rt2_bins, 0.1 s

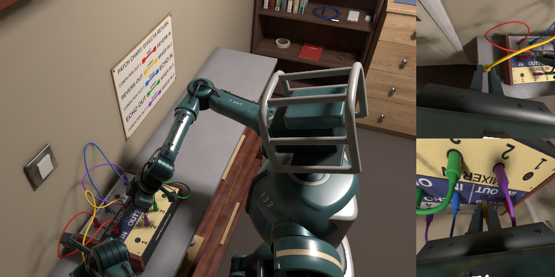R 526 -47 112, 56 14 -82, -25 97 0, 13. L 540 201 219, 50 -29 -82, -50 -87 0, 13. Base. Camera 195 617 1078, 8 -72 -69, -99 -11 -1

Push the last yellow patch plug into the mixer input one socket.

0 128 128 123 128 128 128 254 128 128 128 128 128 128 254 128 128 128
